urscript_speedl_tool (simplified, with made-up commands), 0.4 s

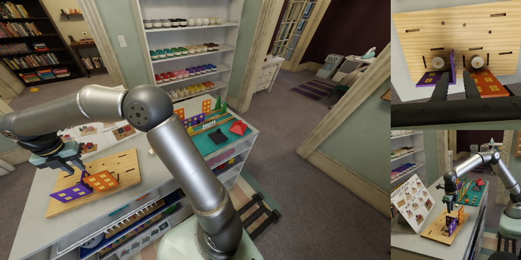R -454 451 257, -1 100 0, 91 1 41, 26. Base. Head -29 44. Camera 599, 0 69 72, 100 0 0

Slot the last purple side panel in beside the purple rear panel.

speedl(in_tool([0.059, 0.165, -0.015, 0.00, -0.01, 0.51]), a=5)
rq_move(195)
set_base([0.000, 0.000, 0.000])
set_head([0.00, 0.00])
